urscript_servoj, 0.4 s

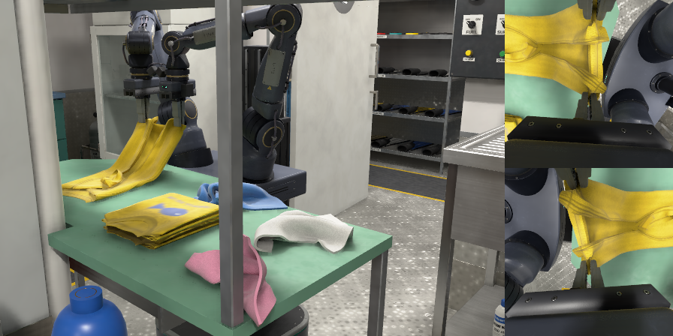R joints -13 7 31 113 -18 77 -52, 291 -72 1011, 0 0 -100, 97 22 0, 6. L joints -11 5 40 116 -16 77 -21, 258 57 1011, 0 0 -100, -98 -22 0, 4. Torso joints 435. Base. Camera 1189 1248 1267, -70 -67 -26, -69 72 0
servoj([-0.2321, 0.1159, 0.5410, 1.9643, -0.3210, 1.3407, -0.9047]) # right
rq_move(240) # right
servoj([-0.1883, 0.0898, 0.6923, 2.0160, -0.2872, 1.3399, -0.3619]) # left
rq_move(246) # left
set_torso([0.435])
set_base([0.000, 0.000, 0.0000])

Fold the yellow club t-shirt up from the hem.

servoj([-0.2428, 0.0195, 0.5572, 2.0580, -0.2640, 1.3314, -0.8993]) # right
rq_move(241) # right
servoj([-0.2345, 0.0431, 0.7303, 2.0781, -0.2337, 1.3276, -0.2957]) # left
rq_move(242) # left
